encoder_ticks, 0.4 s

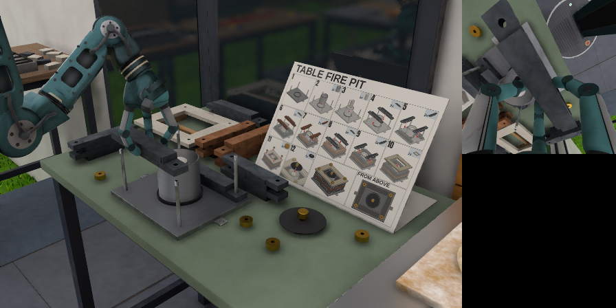R joints 0 -2 128 -38 -105 -130, 364 -64 170, 0 0 -100, -39 92 0, 42, tips 0 -27 151, 29 17 153, -23 13 151. Torso joints 833. Base. Camera -228 -825 603, 67 60 -44, 66 -75 -2
2044,2026,3504,1617,858,574,42,0,-27,151,29,17,153,-23,13,151,833,0,0,2048

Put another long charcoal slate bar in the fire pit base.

2033,2014,3481,1623,886,596,27,1,-21,149,10,4,144,-12,16,148,833,0,0,2048
